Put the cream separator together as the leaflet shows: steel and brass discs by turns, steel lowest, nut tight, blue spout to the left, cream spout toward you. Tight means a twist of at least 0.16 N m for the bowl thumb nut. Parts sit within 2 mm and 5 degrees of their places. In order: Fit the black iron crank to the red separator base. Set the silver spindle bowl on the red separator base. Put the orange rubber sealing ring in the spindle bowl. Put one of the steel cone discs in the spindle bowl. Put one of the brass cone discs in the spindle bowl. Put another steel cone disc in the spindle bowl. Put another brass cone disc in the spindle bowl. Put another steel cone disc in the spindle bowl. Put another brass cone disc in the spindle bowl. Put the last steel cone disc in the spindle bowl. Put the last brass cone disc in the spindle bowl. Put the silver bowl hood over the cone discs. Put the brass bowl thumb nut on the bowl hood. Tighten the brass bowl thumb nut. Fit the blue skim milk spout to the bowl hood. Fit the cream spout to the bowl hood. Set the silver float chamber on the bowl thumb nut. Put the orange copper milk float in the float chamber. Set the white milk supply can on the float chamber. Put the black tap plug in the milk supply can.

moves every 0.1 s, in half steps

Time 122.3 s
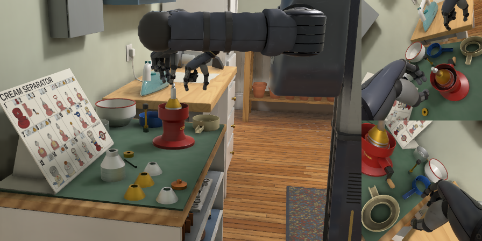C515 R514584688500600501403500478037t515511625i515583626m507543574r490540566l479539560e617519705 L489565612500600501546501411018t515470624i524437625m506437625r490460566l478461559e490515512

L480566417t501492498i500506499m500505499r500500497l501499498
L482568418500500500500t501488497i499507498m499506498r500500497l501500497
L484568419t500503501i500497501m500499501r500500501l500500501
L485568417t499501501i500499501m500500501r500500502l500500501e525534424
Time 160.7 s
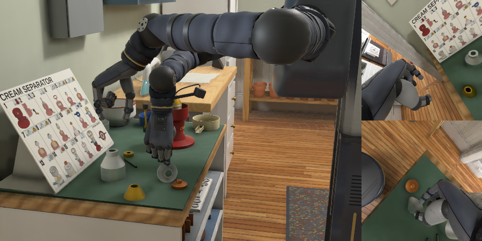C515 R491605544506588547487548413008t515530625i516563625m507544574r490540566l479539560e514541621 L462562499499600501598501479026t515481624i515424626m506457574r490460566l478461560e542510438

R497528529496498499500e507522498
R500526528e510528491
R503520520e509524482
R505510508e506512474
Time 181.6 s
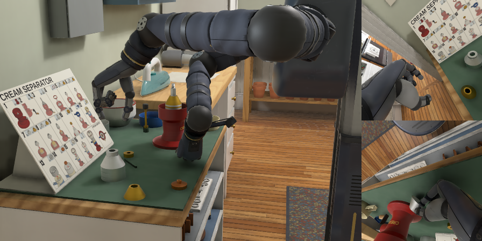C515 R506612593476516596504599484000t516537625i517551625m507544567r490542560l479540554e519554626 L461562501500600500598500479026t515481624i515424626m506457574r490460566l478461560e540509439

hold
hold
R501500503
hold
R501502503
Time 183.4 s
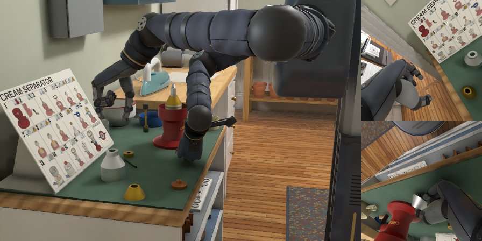C515 R506612593477516596504599484002t515534624i516559626m507543573r490540564l479539558e519554626 L461562501500600500598500479026t515481624i515424626m506457574r490460566l478461560e540509439

Ri500499500l500500501
hold
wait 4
R500502504
hold
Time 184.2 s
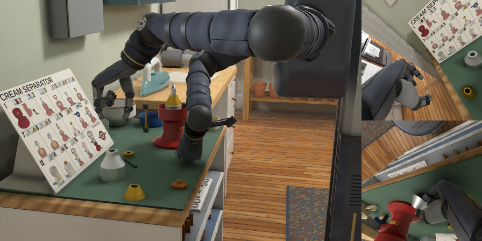C515 R506612593477516596504599484001t515535624i516559626m507543574r490540565l478539559e519554627 L461562501500600500598500479026t515481624i515424626m506457574r490460566l478461560e540509439

hold
hold
R502498505490500498500t500498500i500502500e503504499
R501496509479500494500t500497500i500504500e505510519
R500498511475500493500t500495500i499505500m500500501
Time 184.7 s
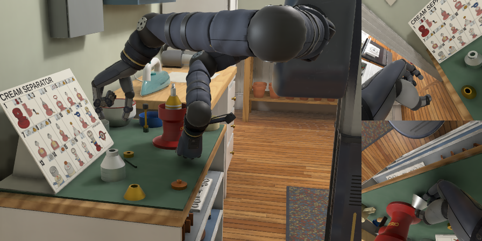C515 R506611594477524594505597477003t515533624i516560626m507544574r490540565l478539559e520554631 L461562501500600500598500479026t515481624i515424626m506457574r490460566l478461560e540509439

R500500511472500494500t500497500i499503500e497490525
R499500508472500494500t500495500i499504500e490476520
R498500506474500494500t500497500e489472517
R500502504475500493500t500494500i500506500
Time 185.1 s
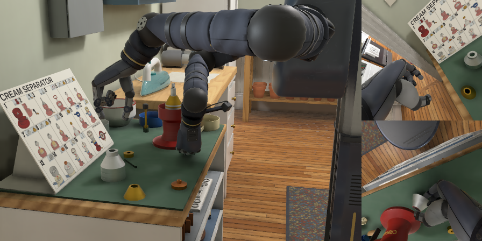C515 R506612595478541589510591460010t515529624i515564626m507544575r490540565l478539559e519550640 L461562501500600500598500479026t515481624i515424626m506457574r490460566l478461560e540509439

R501504503477500493500t500498500i500503500
R503504503479500494500t500494500i500506500
R504502501482500497500t500498500i500502500
R503502499484500498500t500494500i500506500
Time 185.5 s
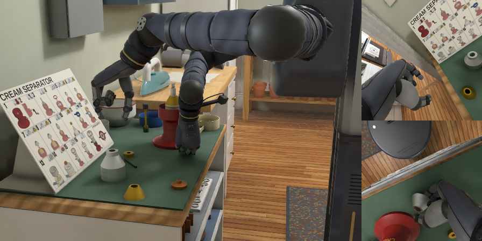C515 R505613595480558579514582444018t515524624i515570626m507544575r490540565l478539559e521550648 L461562502500600500598500479026t515481624i515424626m506457574r490460566l478461560e541510439

R501500496486500497500t500498500i500502500
R502500494489500496500t500493500i500506500
R504498491490500498500t500498500i500502499
R506496485494500500500t500493500i500506499
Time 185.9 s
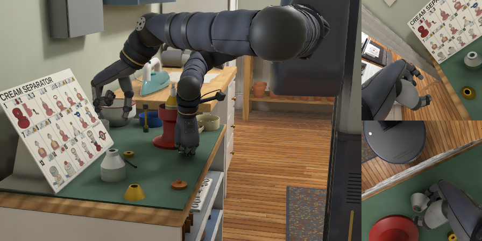C515 R505613595482565573516576437026t515519624i515575626m507544575r490540565l478539559e522551650 L460562502500600500598500478026t515481624i515424626m506457574r490460566l478461560e543511438

R506494479496500499500t500498500i500502500
R505496476496500499500t501494500i500506500
R502498479496500500500
R502500479496500500500t500496500
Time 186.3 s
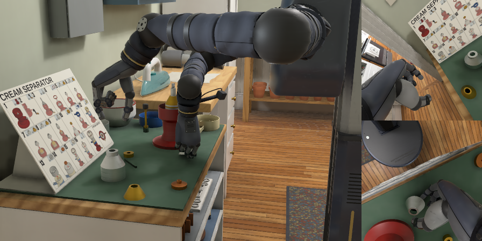C515 R505612589482568572516574434033t515514624i515581625m507544575r490540565l478539559e521551647 L461562501500600501598501479026t515481624i515424626m506457574r490460566l478461560e544511437

R504500478496500499500
R502500488496500499500
R502502501
hold
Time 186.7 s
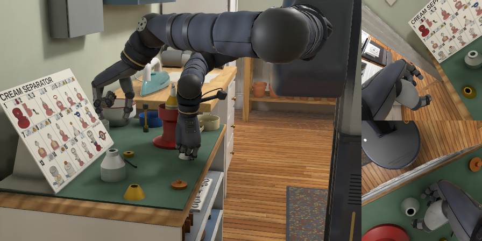C515 R506612585482569570517572433036t515512624i515582625m507544575r490540565l478539559e521552646 L461562500500600501598500479026t515481624i515424626m506457574r490460566l478461560e542510438

hold
R500502506
hold
R500502506
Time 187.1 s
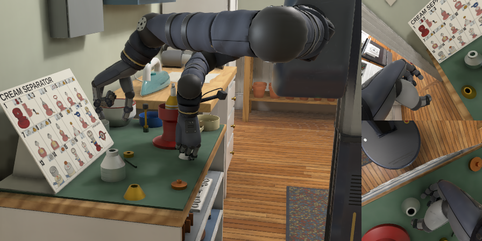C515 R506612586483569570517572433036t515512624i515582625m507544575r490540565l478539559e521552647 L461562501500600500598500479026t515481624i515424626m506457574r490460566l478461560e541509439

R500502506
hold
hold
hold
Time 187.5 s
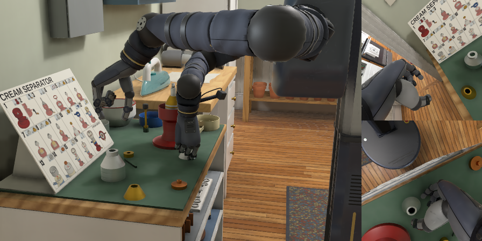C515 R505612586483569570517572433036t515512624i515582625m507544575r490540565l478539559e521552648 L461562501500600500598500479026t515481624i515424626m506457574r490460566l478461560e541509439

hold
Lt500501500i500499500
Lt499508501i501491501m499499511
Lt499518502i504481501m498487533
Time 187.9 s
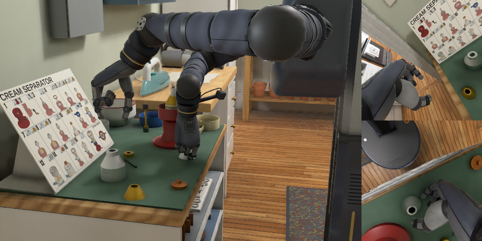C515 R505612587483569570517572433036t515512624i515582625m507544575r490540565l478539559e521552647 L461562502500600500598500479028t515483624i515422626m506457576r490460566l478461560e542510438

Lt500525500i507475499m498459547
Lt500523497m500446539
Lt501515497i505488497m502451518
Li503494499m502472503
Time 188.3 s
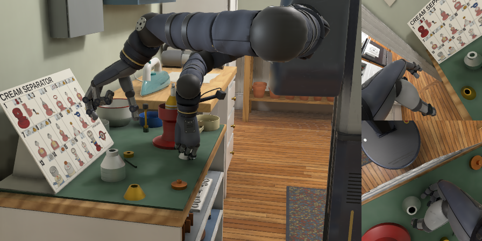C515 R505612587483570570517572433036t515512624i515582625m507544575r490540565l478539559e521552645 L461562502500600500598500479087t515507624i521398625m505413625r490460566l478461560e544511438

Lm501487499
hold
Lm500498500
R501496503 L505502510t500492501i500513501m500510500
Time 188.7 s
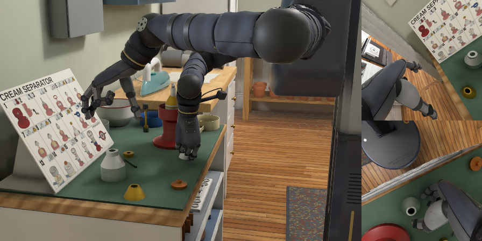C515 R506612586482569570517572433036t515512624i515582625m507544575r490540565l478539559e521552645 L461562501500600500598500479096t515513623i524394624m506394625r490460566l478461560e544511438

R501484503e492484499 L508508523t500488501i500516501m500513500
R501462509497504501500 L516516543t500488501i500514500m500512500
R501436520496508500500 L527526564500502500500t500489500i500512500m500512500
R502424539491516501500 L534534584499506502500t500492500i500513500m500512500
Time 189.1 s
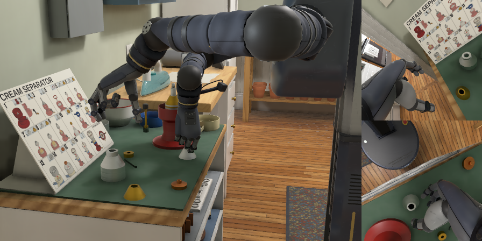C515 R506603586484570570514571432036t515512624i515582625m507544575r490540565l478539559e520547649 L464565508500600501598501478075t515499624i524412625m506408625r490460566l478461560e539509440

R503426563487526501500 L540540597t500494500i500513500m500512500
R503432582483532500500 L541542604498506499500t500491500i500512500m500512500e439484536
R500436590481534499500 L540542608500506500500t500488500i500512500m500512500e436488544
R502438589482534502500 L539544605499504502500t500488500i500511500m500512500e438498545
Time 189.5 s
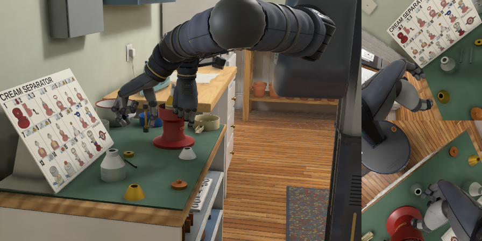C515 R507588601498578563498563422036t515512624i515582625m507544575r490540565l478539559e527541669 L473574527499600500597501474048t515489624i524428625m506424625r490460566l478461560e523505450

R504438585482534502500 L541544599499504502500t500489500i500511500m500512500e439512552
R507436578485534501500 L544542592502506501500t500490500i500505500m500511500e442514555
R508432569485534501500 L546540586502506501500t500490500i500504500m500505500
R512436563486534503500 L549540579504504501500t500489500m500504500
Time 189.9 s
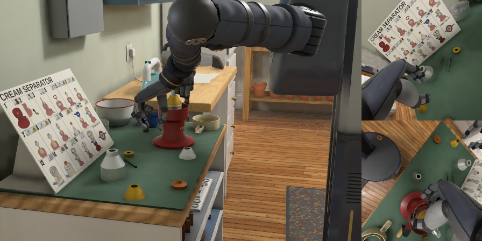C515 R507576618510585552479553418036t515512624i515582625m507544575r490540565l478539559e539535685 L479582548499600500596501471026t515477624i524437625m506436625r490460566l478461560e507507465

R516448564488534504500 L554544577504504501500t500498499i500503499m500502499l501500499
R512466573487534506500 L551542586501506503500t500498500i500501500m500501500l501500500e439538609
R508488585486534509500 L544542598499506502500t500499500m500501500e446534618
R506508590486534509500 L540544603499506502500t500494499i500502500m500502500r500500498l500500498
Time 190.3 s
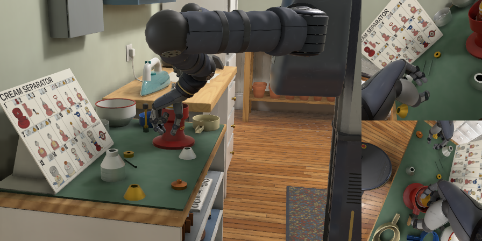C515 R510567634518591537454541421036t515512624i515582625m507544575r490540565l478539559e557531698 L491592568497600501594503467018t515471624i524439625m506438625r490460566l479461560e495515487

R506520586487534512500 L541544599t500499500i500499500m501500500r499500500l499500500
R508524578489532513500 L542542587500504500500t500496499i500502499m500502499r500500499l500500499e482544607
R512524573491532513500 L541538578502506501500t500500501i500498500m500499500r500500501l500500501e492538593
R512524575490534515500 L536530563e498530572
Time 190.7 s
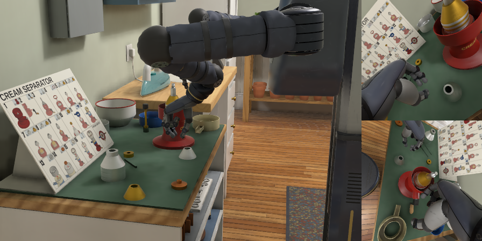C515 R510571651517595524432529432036t515512624i515582625m507544575r490540565l478539559e580527707 L499601588497600501593503463012t515467624i524440625m506440625r490460565l479461559e490525511

R510526579490534515500 L523520545e503526548
R508528580490534515500 L511512526499502502500e501512524
R508530578489532513500
R509528576489532513500
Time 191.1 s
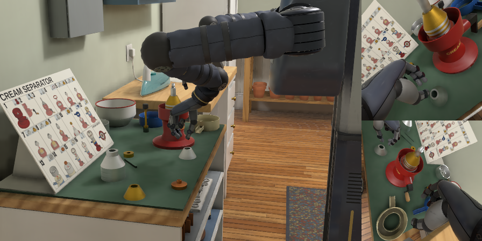C515 R512577668512599512415517450036t515512624i515582625m507544575r490540565l478539559e600519708 L502604594496600501593504462015t515468625i524438625m506439625r490460566l478461559e491528518

R511526577490534515500
R512526573490532515500
R511526571491530513500
R508522557492524510500
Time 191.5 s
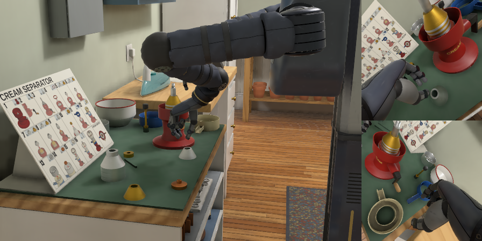C515 R513582681504600504405505468036t515512624i515582625m507544575r490540565l478539559e611511706 L502604594496600501592504462015t515468625i524438625m506439625r490460566l478461559e491528518

R505514536495516507500
R504508519499508504500
L503502499
hold
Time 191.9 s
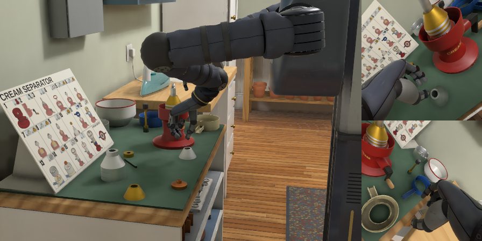C515 R514584688500600500402501478036t515512624i515582625m507544575r490540565l478539559e613509705 L502604594496600501592504462015t515468625i524438625m506439625r490460566l478461559e491528518

hold
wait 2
R503500497 L501502503
R505500493 L502500507
L502500505
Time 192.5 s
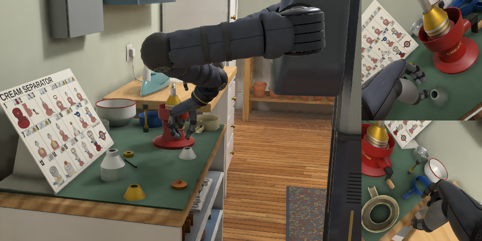C515 R514584688501600501402501478036t515512624i515582625m507544575r490540565l478539559e613509705 L502604595496600501592504462015t515468625i524438625m506439625r490460566l478461559e491528519

hold
hold
L502514501
L502528501501500498500e504530489
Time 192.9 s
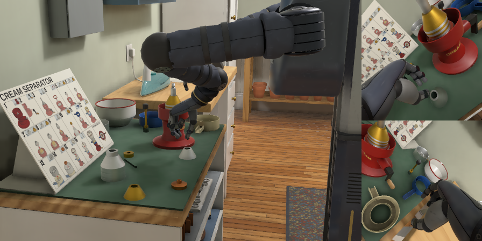C515 R514584688501600501402501478036t515512624i515582625m507544575r490540565l478539559e613509705 L501605595496600501592504462015t515468625i524438625m506439625r490460566l478461559e491529519

L503540499e509550482
L503546499
L503540499
L503528499
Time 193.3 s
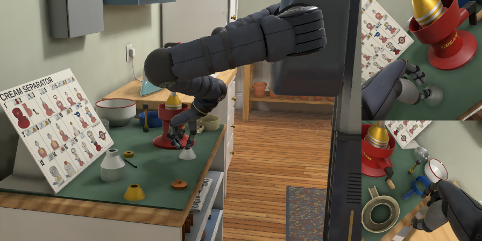C515 R514584688501600501402501478036t515512624i515582625m507544575r490540565l478539559e613509705 L502613595497600501592503462015t515468625i524438625m506439625r490460566l478461559e492538517

L502516501
Lt500495499i500503500m500503500
L504502500t500494500m500504501
L505500498i500504500m500504500e502512488
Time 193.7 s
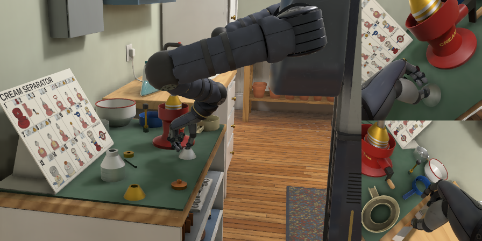C515 R514584688501600501402501478036t515512624i515582625m507544575r490540565l478539559e613509705 L502615595497600501593503462009t515465624i524440625m506441625r490460566l478461559e493539517

L505500498t500496500i500504500m500505500e506520485
L505500498t500495500i500504501m500506500e506518485
L505502498t499499500i500504501m500501500
Li500505500
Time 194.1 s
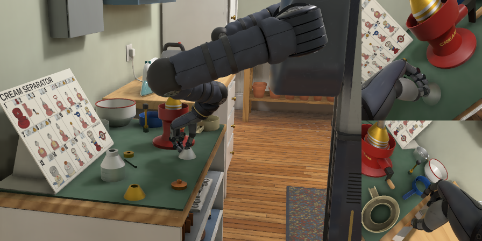C515 R514584688501600501402501478036t515512624i515582625m507544575r490540565l478539559e613509705 L502615595497600501593503462004t515462625i524444626m506443627r490460566l478461559e494543515

Lt500494498i499503499m500504498
Lt501488496i499504497m500507497r500500498l501500498
Lt502483494i498506497m499509496r500500497
Lt502483494l501500497
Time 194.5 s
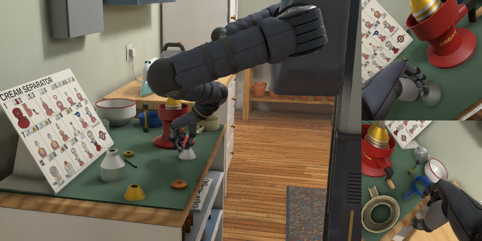C515 R514584688501600501402501478036t515512624i515582625m507544575r490540565l478539559e613509705 L502615595497600501593503462003t515462625i524445625m507443626r490460565l479461559e494543515

L504500500m499510496r500500497
L504490500i499507498r500500497l501500497
L502476501i498507497
L498452510t501490497i499505498m500506497r500500497l500500498
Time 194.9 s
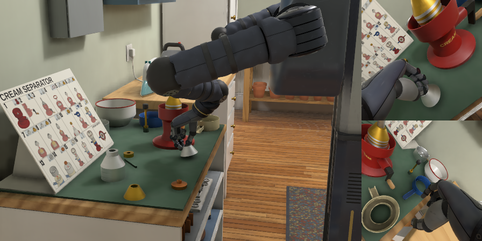C515 R514584688501600501402501478036t515512624i515582625m507544575r490540565l478539559e613509705 L502612595497600502592503462000t515460624i524445625m506445626r490460561l479461555e493541515

L497432520501502503500l500500498e488460508
L494414532501506503500r500499497l500500498e486446514
L490404537501506503500l500499498e488440519
L489400539501506503500e491442518
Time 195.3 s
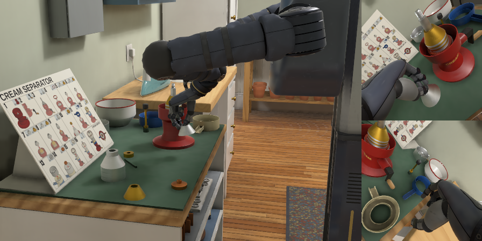C515 R514584688501600501402501478036t515512624i515582625m507544575r490540565l478539559e613509705 L501597600496600502591505460000t515460625i524445625m506446626r490460558l479461553e491531518

L489402541501506503500e493440519
L488402543500506504500t501489496r499499499l500499499e496444522
L489404545500506504500e498444523
L490406550503506503500e503448527
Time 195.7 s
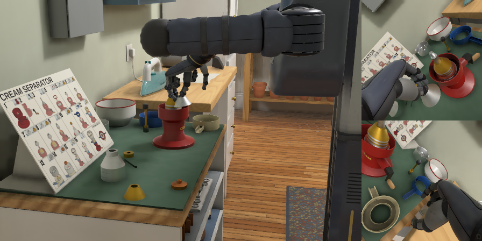C515 R514584688501600501402501478036t515512624i515582625m507544575r490540565l478539559e614509705 L498576609493600503589507456000t515460625i524445625m506445626r490459557l478459552e490518524

L486410553503508503500r500498499l500499499e504450523
L482426564502510505500
L480450569504510506500
L482492564504508506500
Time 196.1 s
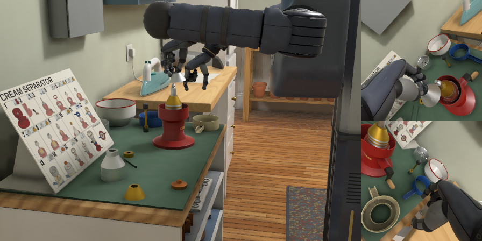C515 R514584688501600501402501478036t515512624i515582625m507544575r490540565l478539559e614510705 L494558621491599505586511450000t515460625i524445625m506445626r490457556l478458551e492510532

L486530548502506505500t501488496m500506497
L493544525501504503500t501486495i499506498m500507496
L500536506t502485495m499508496
L503522497t501487496m499507497
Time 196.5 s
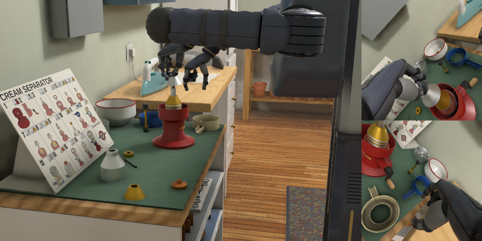C515 R514584688501600501402501478036t515512624i515582625m507544575r490540565l478539559e614510705 L491564630489599507584513447000t515460625i524445625m506445625r490457556l478458551e493514536

L503508497502500501500t501490496i498504498m499506497
L503502499
hold
hold
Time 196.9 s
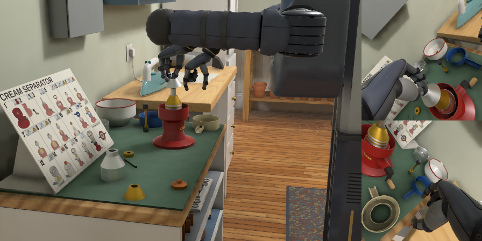C515 R514584688501600501402501478036t515512624i515582625m507544575r490540565l478539559e614510705 L491565630488599508584514447000t515460624i523445625m506446625r490457556l478458551e492515536

hold
L501500498t501492497i500503499m500504498
Lt500497500i500501500m500501500
L503498499t500501500i500499500m500499500
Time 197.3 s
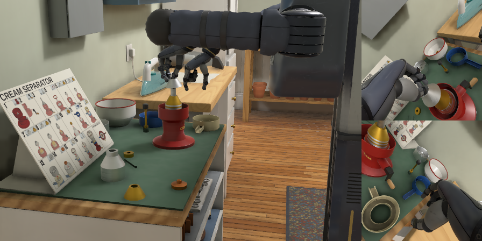C515 R514584688501600501402501478036t515512624i515582625m507544575r490540565l478539559e614510705 L491564630488599508584514447001t515461625i524445625m506446625r490457556l478458551e492515536

Lt500502500i500498500m500498500
Lt500503500i500497500m500496500
Lt500504500i500496500m500496500
Lm500496500r500501502l500501501
